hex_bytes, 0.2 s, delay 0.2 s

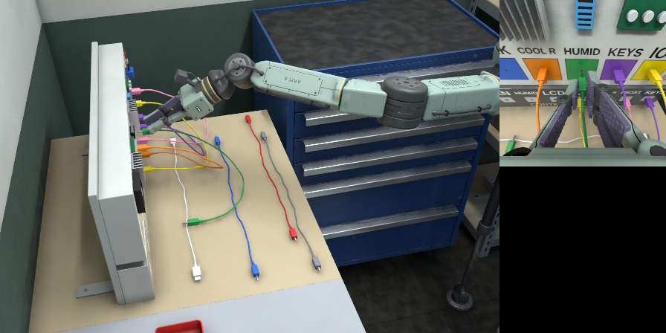R -247 733 1093, -86 49 -13, -18 -4 98, 12. Base. Camera 914, -2 62 78, 100 3 0

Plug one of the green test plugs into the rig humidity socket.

800800800800800800FFF7FC800800
